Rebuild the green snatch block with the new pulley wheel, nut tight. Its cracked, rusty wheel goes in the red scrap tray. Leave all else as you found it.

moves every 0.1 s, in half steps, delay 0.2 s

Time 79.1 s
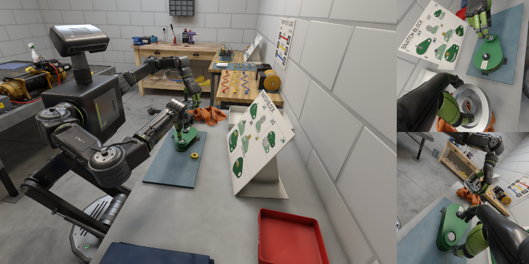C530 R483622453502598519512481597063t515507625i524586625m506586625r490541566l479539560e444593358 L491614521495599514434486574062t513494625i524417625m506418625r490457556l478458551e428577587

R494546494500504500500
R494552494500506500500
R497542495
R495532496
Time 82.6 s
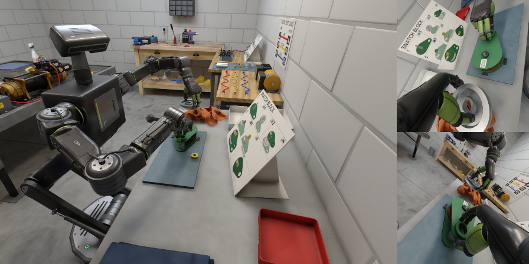C530 R482629452504598521516479596043t515520624i524578625m506578625r490543556l478542551e441597355 L491614521495599514434486574062t515494625i524417625m506418625r490457556l478458551e428577587

R497464495504500500500
R491464482506504499500
R484474463506508499500
R477486441504514500500
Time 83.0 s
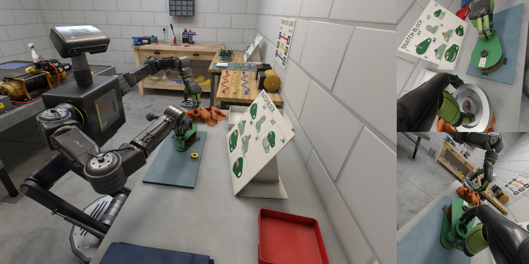C530 R482626452504598521516478596043t515519624i524578625m506578625r490543556l478542551e441595355 L491614521495599514434486574062t515494625i524417625m506418625r490457556l478458551e428578587

R471492424503518501500
R470494417503520501500
R471494419503520498500e420492444
R471494419503520498500t505540485
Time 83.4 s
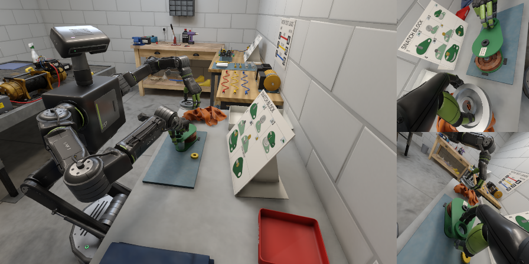C530 R478623441506597522525478594043t515519624i524578625m506578625r490543556l478542551e432594345 L491614521495599514434486574062t515494625i524417625m506418625r490457556l478458551e428578587

R469496420503520501500
R468500419503518501500
R472504421502516499500
R476516430503512498500
